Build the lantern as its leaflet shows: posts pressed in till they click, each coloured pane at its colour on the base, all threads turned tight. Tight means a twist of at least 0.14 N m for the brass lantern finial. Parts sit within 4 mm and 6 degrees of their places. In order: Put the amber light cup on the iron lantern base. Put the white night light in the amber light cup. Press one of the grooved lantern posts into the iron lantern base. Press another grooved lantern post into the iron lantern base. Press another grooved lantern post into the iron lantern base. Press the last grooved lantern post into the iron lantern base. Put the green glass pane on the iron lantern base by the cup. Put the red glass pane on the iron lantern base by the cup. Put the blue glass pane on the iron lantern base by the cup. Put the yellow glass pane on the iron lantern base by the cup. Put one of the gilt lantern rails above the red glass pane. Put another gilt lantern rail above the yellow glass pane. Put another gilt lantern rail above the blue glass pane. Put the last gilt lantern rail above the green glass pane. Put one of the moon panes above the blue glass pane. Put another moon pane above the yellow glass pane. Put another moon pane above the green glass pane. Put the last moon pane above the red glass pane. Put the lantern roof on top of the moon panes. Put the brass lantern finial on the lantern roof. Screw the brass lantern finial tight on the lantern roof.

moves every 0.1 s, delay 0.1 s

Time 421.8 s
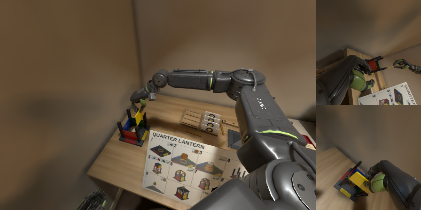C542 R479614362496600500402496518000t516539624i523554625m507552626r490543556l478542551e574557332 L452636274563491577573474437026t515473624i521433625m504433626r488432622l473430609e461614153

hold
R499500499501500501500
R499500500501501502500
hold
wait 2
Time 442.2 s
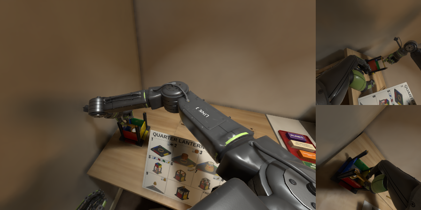C542 R461631355520597490532503595000t515537624i516557626m507545563r490543556l478542552e519566330 L452636274563491577573474437026t515473624i521433625m504433626r488432622l473430609e461614153

R501522499e497510497
R501526499e496511497
R501524499
R501519499
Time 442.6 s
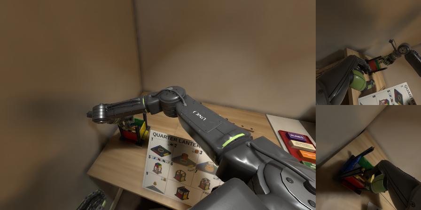C542 R461641355520597490532503595000t515537624i516557626m507545563r490543556l478542552e517570329 L452636274563491577573474437026t515473624i521433625m504433626r488432622l473430609e461613153

R500513500501500501500
R501511500
hold
R501501499
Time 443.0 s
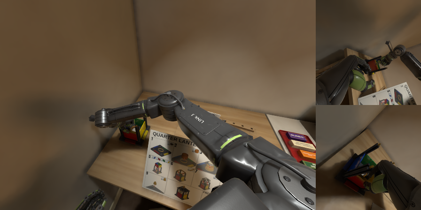C542 R461647355520598491532502595000t515537624i516557626m507545563r490543556l478542552e517574328 L452635274563491577573474437026t515473624i521433625m504433626r488432622l473430609e461614153

hold
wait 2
Rt501505499i501496499
Rt499500500i500499500
Rt500498500i500502500
